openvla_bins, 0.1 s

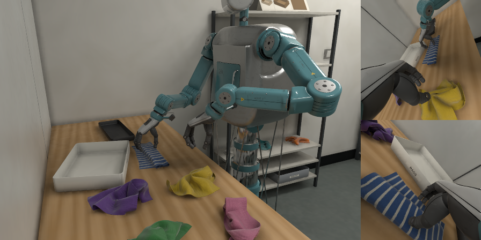R -152 127 1299, 6 95 30, -92 17 -35, 53, tips 15 13 124, 21 80 125, 4 81 126. L 69 92 1019, 2 96 28, 90 11 -42, 29, tips 15 -25 124, 21 -69 126, 4 -69 125. Base. Camera 532, -2 -96 -29

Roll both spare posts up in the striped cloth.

126 128 127 126 127 132 141 128 128 128 128 128 128 128 128 128 128 128 128 128 128 128 77 128 128 128 128 128 128 128 128 128 128 128 128
